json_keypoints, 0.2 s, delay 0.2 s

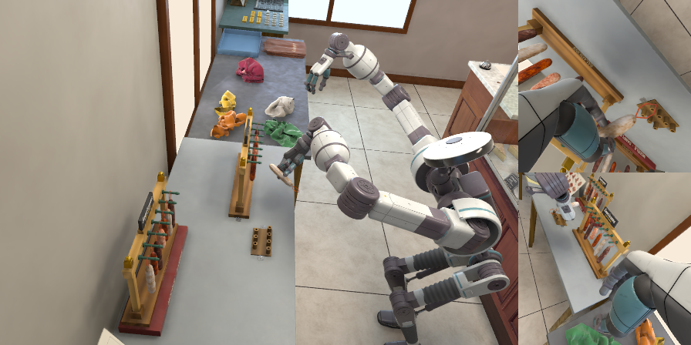R 656 -604 344, 1 0 -100, 77 64 0, 37, tips 22 29 153, 30 87 155, 6 86 154. L 805 -36 219, 43 87 -25, -53 46 71, 10, tips 23 -36 153, 24 -78 155, 9 -56 78. Base. Camera 907 1361 1332, 0 -78 -62, -99 -6 8
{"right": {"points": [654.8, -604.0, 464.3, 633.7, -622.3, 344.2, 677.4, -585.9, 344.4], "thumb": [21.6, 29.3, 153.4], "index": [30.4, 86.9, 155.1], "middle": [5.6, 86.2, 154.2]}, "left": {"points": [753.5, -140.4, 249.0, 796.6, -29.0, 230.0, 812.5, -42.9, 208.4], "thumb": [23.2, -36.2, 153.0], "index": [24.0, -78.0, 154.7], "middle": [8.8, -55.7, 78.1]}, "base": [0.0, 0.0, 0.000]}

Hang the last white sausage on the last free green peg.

{"right": {"points": [654.6, -604.2, 464.1, 633.5, -622.5, 343.9, 677.2, -586.1, 344.2], "thumb": [21.8, 29.4, 153.4], "index": [30.3, 86.9, 155.1], "middle": [5.7, 86.2, 154.2]}, "left": {"points": [747.5, -141.9, 219.7, 805.9, -36.6, 218.7, 813.6, -42.9, 201.4], "thumb": [23.2, -46.2, 151.0], "index": [25.4, -67.9, 151.8], "middle": [8.8, -55.8, 78.0]}, "base": [-0.1, 0.0, 0.000]}
